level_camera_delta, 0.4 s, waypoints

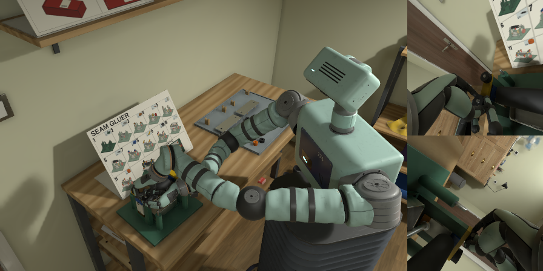R -195 842 746, -92 25 32, -33 0 -94, 10, tips 13 24 104, 13 55 105, 5 37 59. L -199 837 747, 0 100 0, 99 0 16, 10, tips 12 -23 104, 13 -54 105, 6 -37 59. Base. Camera 992, 0 61 79, 100 0 0

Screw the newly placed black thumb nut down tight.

R501501498500520501490t504536481i507465479m500500496 L500500500500520501490t504475491i504523491m500500496 B500500500
